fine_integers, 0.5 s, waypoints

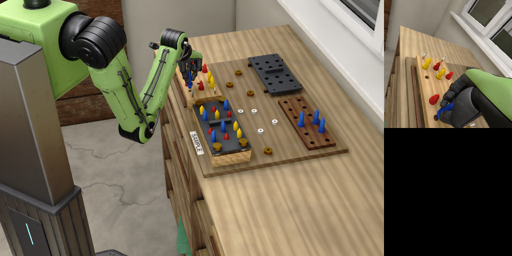R 503 -151 113, 0 0 -100, 100 2 0, 6, tips 16 36 124, 24 56 125, 6 58 125, -10 41 60. Base. Camera -805 -963 1060, 68 42 -60, 50 -86 -4
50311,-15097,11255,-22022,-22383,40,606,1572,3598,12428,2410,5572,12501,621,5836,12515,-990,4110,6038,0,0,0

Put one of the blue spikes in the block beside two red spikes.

50335,-15112,9154,-22182,-22234,1,0,1496,4102,12299,2373,5425,12448,628,5613,12431,-991,4112,6029,-1,0,3
